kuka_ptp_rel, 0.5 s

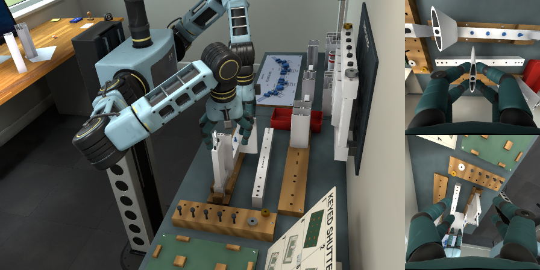R joints 109 72 -83 108 -66 109 22, 398 -298 318, -6 16 -99, -93 -36 0, 69, tips 19 -43 131, 19 43 131, -19 43 131, -19 -43 131. L joints 131 4 -119 98 -50 65 167, 393 -40 213, 2 0 -100, -4 100 0, 3, tips 19 11 130, 19 -9 131, -19 -10 130, -19 10 130. Torso joints 656. Base. Camera 616 -1013 834, -30 77 -56, 95 30 -10

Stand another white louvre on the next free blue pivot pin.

R: PTP_REL {A1 -0.07, A2 -0.16, A3 -0.06, A4 -0.22, A5 -0.07, A6 -0.03, A7 -0.08}
R: GRIP(69.9)
L: PTP_REL {A1 8.09, A2 -3.43, A3 -2.26, A4 7.97, A5 6.84, A6 -7.94, A7 2.44}
L: GRIP(0.0)
